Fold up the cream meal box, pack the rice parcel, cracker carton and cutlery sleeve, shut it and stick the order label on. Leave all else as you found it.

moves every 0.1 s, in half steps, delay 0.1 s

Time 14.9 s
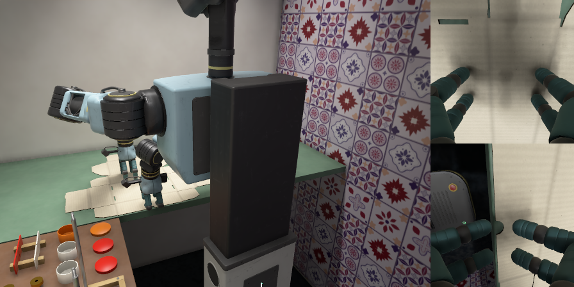C522 R452647478490597524462474589019t519482609i519518609m481518609r481483609e509573517 L420648528500600500460500592075t519545631i519454631m481455631r481546631e404557462

hold
hold
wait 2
R501500502
Lm500499500
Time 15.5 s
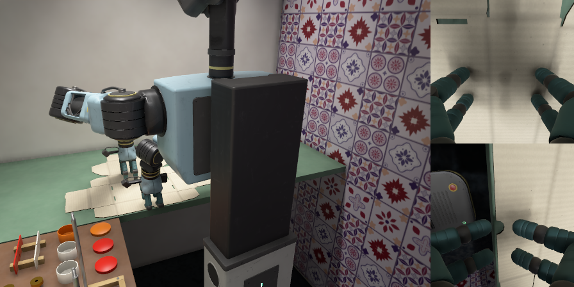C522 R452647478490597524462474589019t519482609i519518609m481518609r481483609e509573517 L420648528500600500461500592075t519546631i519455631m481455631r481546631e404557463

hold
hold
R492498501 L489506498m500499501
R479498501 L477506499
R473498501 L466506499
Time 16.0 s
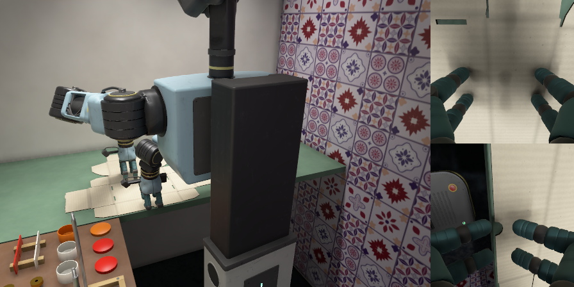C522 R450647478490597524462474589019t519482609i519518609m481518609r481483609e508574516 L419648529500600500461500592075t518545631i519454631m481453631r481546631e404558462

R470500500 L466506499
R479500501 L476506498
Lm500503500
L497506499
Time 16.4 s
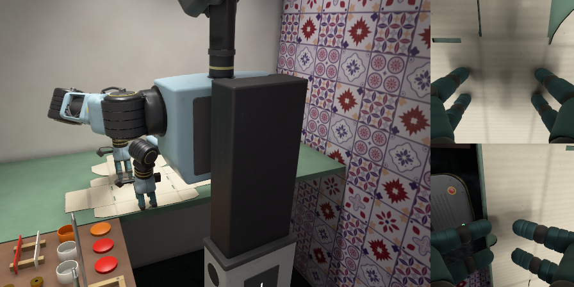C522 R446647478490597524462474589019t519482609i519518609m481518609r481483609e507574514 L415648529501600499461501592075t518545631i519454631m481452631r481545631e403558462

R502498499 Lm500504500
Li500502500
Lm500505500
hold
R504500499 Lr500500501
R517504501 L499510498m500505501
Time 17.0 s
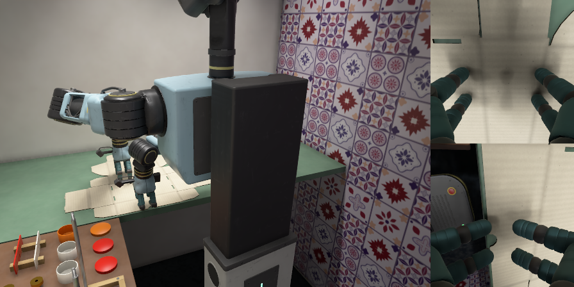C522 R446647478490597524462474589019t519482609i519518609m481518609r481483609e507574514 L415648529500600500461501592075t518545631i519454631m481453631r481546631e403558462

R530510502 L499516498i500502501
R530522507 L499520498
R518532511500498500500 L500524500t500500499
R506532511 Lm500506501
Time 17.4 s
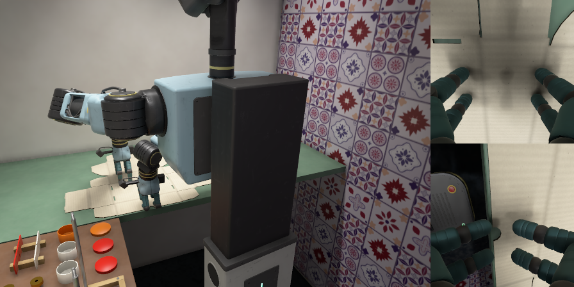C522 R451650479489597524462474589019t519482609i519518609m481518609r481483609e509575516 L415648529500600499461501592075t518546631i519454631m481453631r481546631e403559462

R501524508
R498512507 L499524498
R497504510 Li500503501
R494500519e499490504 Lt501501501m500507501
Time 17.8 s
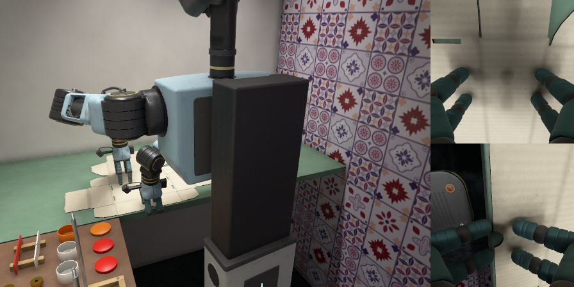C522 R451653480489597524461474588019t519482609i519518609m481518609r481483609e510577516 L415648529501600499461501592075t518545630i519454631m481453631r481545631e404559462

R488500527
R488502527
R491502524 Lr500499500
R493502522503502501500t500504498i500498499m500498499r500504498 Lt500499500
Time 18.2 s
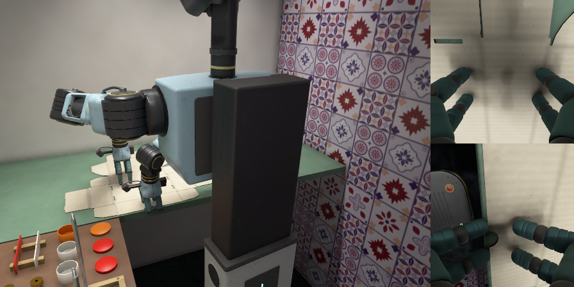C522 R450652481489597523461475588024t519478611i519518609m481518609r481477610e510575517 L415648528500600499461501592075t519547631i519456631m481455631r481547631e404559462

R492498520504502501500t500507496i500494497m500494497r500509495 Lt500498500
R494492519507502502500t500511494i500490494m500490494r500514492 Lr500497500
R494486519510502503500t500514491i500488492m500488492r500519488 Li500500501
R493476522510502505500i500492495m500492495r500518489 Lt500497501r500497500
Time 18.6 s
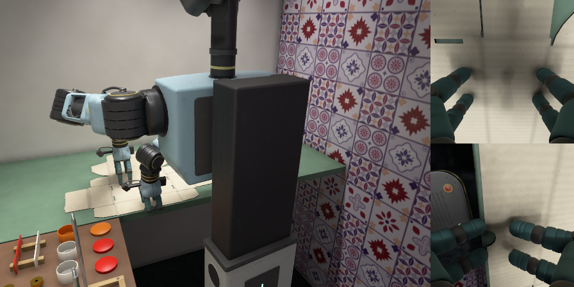C522 R450651483488596527462470588010t519483608i519509604m481509604r481484607e510574517 L415648528501600499461501592075t519547631i519455631m481455631r481547631e404559462

R494474515510500505500t500499501i500509505m500509505r500498502 Lr500497500
R495468510515500506500t500495503r500491507 Lr500498500
R495466510517500507500
R494462513517500507500 Li500503501m500508501
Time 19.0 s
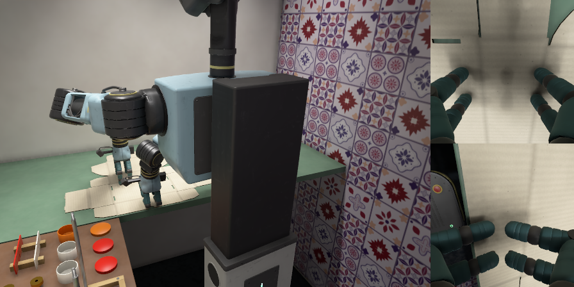C522 R449645485485593535463462585017t519483608i519516608m481516608r481484608e509571518 L415648529500600499461501592075t519545631i519453631m481453631r481545631e404559462

R493462517517500507500i500502501m500502501 Lm500509501
R494474513512500504500 Lt499500500
hold
Li500504501m500510501
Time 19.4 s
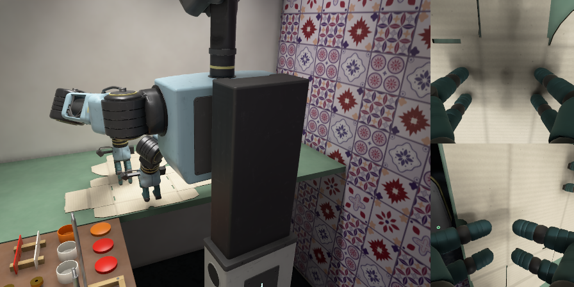C522 R448640488482589542465455582019t519482609i519518609m481518609r481482609e508568518 L415648529500600499461501592075t519545631i519453631m481453631r481545631e404559462

Lr500499501
Lt500501500
Lm500510501r500499501
Li500504501m500511500
hold
R499502503
hold
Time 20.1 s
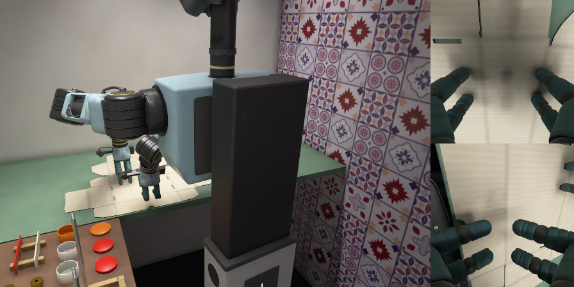C522 R447640488482589542465454582019t519482609i519518609m481518609r481482609e507569517 L415648528500600499461501592075t519546631i519454631m481456631r481546631e404559462

Li500504501m500508501
hold
Lm500507501
Lt499500500
R503508495495500497500 Lm500506501
R508520480485500494500 L499526498
R514530468478500491500e503516497
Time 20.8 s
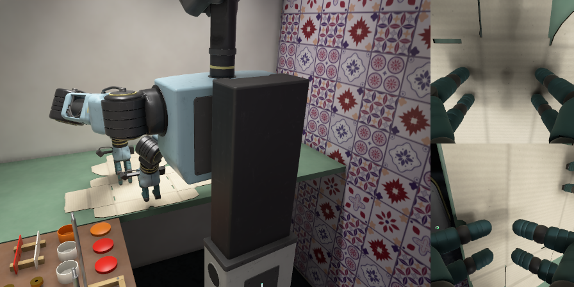C522 R448642486483590539464457583019t519482609i519518609m481518609r481482609e508570517 L415648529501600499461501592075t519546631i519454631m481456631r481546631e404559462

R517534463475500489500 L499528498m500505501
R512540468478500491500
R507546483483500493500 Li500505501
R503544495488500496500
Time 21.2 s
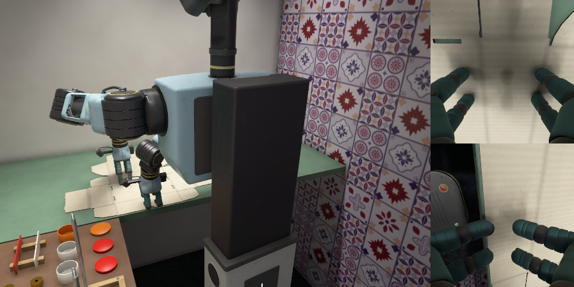C522 R450649480488596527462471588019t519482609i519518609m481518609r481482609e509574516 L415648529501600499461501592075t519546631i519454631m481456631r481546631e404559462

R501532502 Lm500504501
R499520504 Lm500504502
R497510510
R494504515 Lm500503502
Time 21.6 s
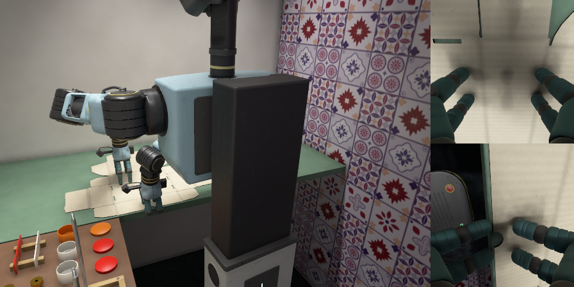C522 R451653480489596524462474588019t519482609i519518609m481518609r481482609e510576516 L415648529501600499461501592075t519545631i519454631m481456631r481546631e404559462

R489502525
R487502530
R488502527 Lm500502501r500498500
R489502525 Lm500500501
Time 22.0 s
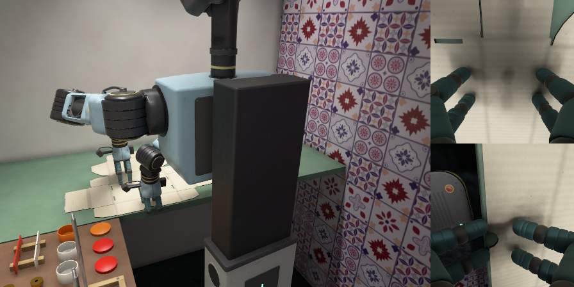C522 R450652481489597523461474588024t519478610i519518609m481518609r481477610e510576517 L415648528501600499461502592075t518547631i519456631m481458631r481547631e404559462

R491502522t500506499r500506499
R492498520504502501500t500507498r500508498 Lt500498501m500499501r500496500
R492492520508502504500t500509497r500509497 Lt500497501i500503501m500498501
R493484522512502504500t500510496r500511496 Lm500497501r500496500
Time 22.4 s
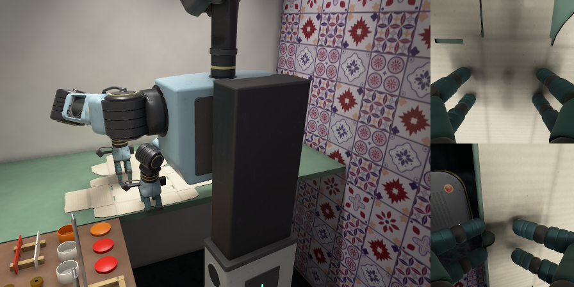C522 R450652482489596525461473588026t519476612i519518609m481518609r481475612e510575517 L415648528501600499461502592075t519547631i519455631m481457631r481547631e404559462

R491476522513502506500t500512495r500512495 Li500503500r500496500
R489468525515502506500t500514494r500514494e491474503 Li500503500m500497501r500496500
R494468515515500506500t500501499r500502499 Lm500497501
R494464513517500507500t500496501r500497501
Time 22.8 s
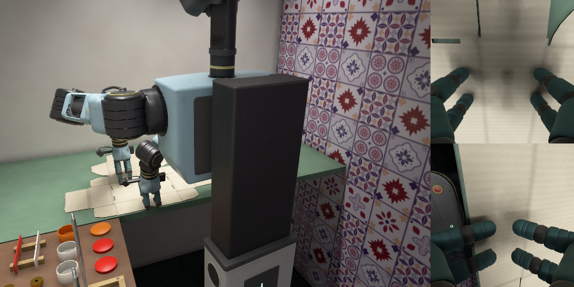C522 R448646485485593533463464586014t519487607i519518609m481518609r481487607e509572517 L415648529500600499461501592074t519544631i519453631m481454631r481544631e404559462

R492462515518500509500t500495502
R492468515515500506500r500497501
R495480510510500503500 Lt500501500
Li500505501r500499501
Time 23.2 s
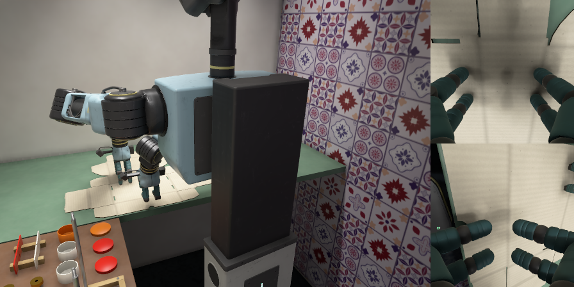C522 R447640488482589541465455582019t519482609i519518609m481518609r481483609e507568518 L415648529501600499461501592074t519544631i519453631m481455631r481544631e404559462

Li500506501
Lt500502500
R501502502 Lm500498501r500500501
hold
R502504499497500499500
R506514487490500495500 Lt500502500
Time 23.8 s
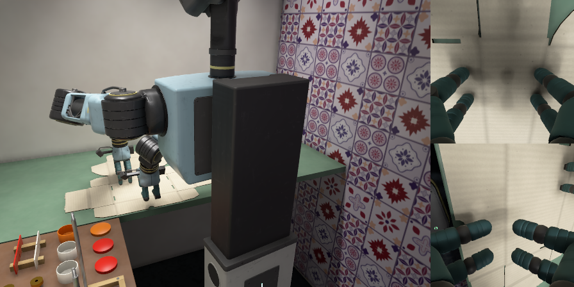C522 R447640487482589542465454582019t519482609i519518609m481518609r481482609e507568517 L415648529501600499461501592074t519545631i519454631m481455631r481545631e404559462

R512526473482500491500
R515534463478500491500 Lm500497501
R515536463475500489500 Lr500501500
R511542475480500492500e508522497 Lt500503500i500506501
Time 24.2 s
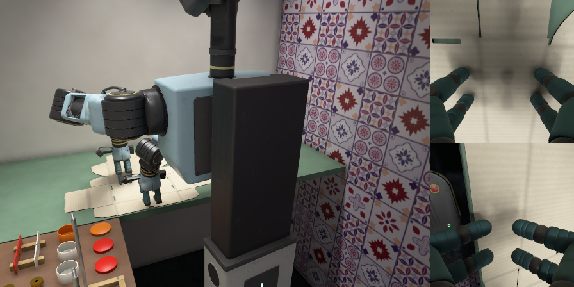C522 R450646481487594531462466586019t519482609i519518609m481518609r481482609e508572517 L415648529501600499461501592074t519545631i519454631m481455631r481545631e404559462

R507546489485500492500e507520496
R502538499e505514496 Lm500496501
R499526504 Li500506500m500496500
R498514507498500501500 Lm500495500
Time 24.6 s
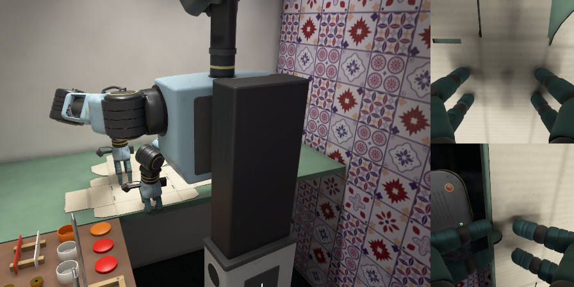C522 R451653480490596525461473588019t519482609i519518609m481518609r481482609e509575516 L415648529501600499461501592074t519545631i519454631m481456631r481545631e404559462

R495506510
R492502520
R487502530
R487502530 Lm500494501
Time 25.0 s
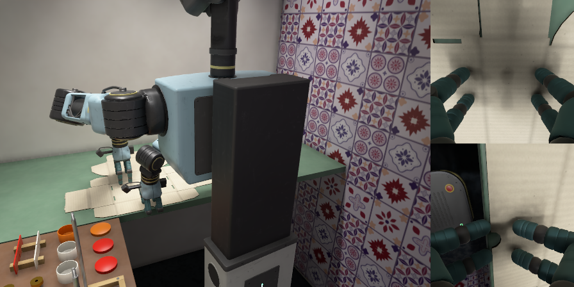C522 R450653481489597524461474588022t519479610i519518609m481518609r481479610e510576516 L415648528501600499461501592074t519546631i519455631m481456631r481546631e404559462

Rt500502499r500502499 Li500505501m500493501
R491504522t500506497i500496498m500496498r500507497 Li500504501m500492501
R493500522503502501500t500510495i500491495m500491495r500513493 Lm500491501r500498500
R492494520507502502500t500514492i500487491m500487491r500519489 Li500503501
